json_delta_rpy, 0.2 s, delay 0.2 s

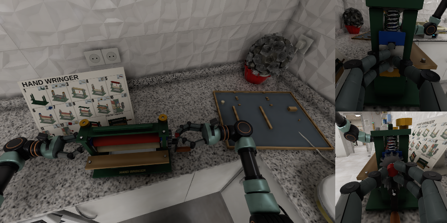R 452 -48 149, -8 100 0, 100 8 0, 7, tips 0 -13 145, 12 13 146, -12 11 146. L 425 314 127, 9 -100 0, -100 -9 0, 3, tips 0 10 145, 12 -10 147, -12 -10 147. Base. Head 0 49. Camera 131 1 657, 66 0 -75, 0 -100 0

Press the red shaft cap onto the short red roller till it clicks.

{"right": {"position": {"x": -1.0, "y": 4.3, "z": -0.5}, "grip": 0.00}, "left": {"position": {"x": -0.8, "y": 0.0, "z": 0.7}}}
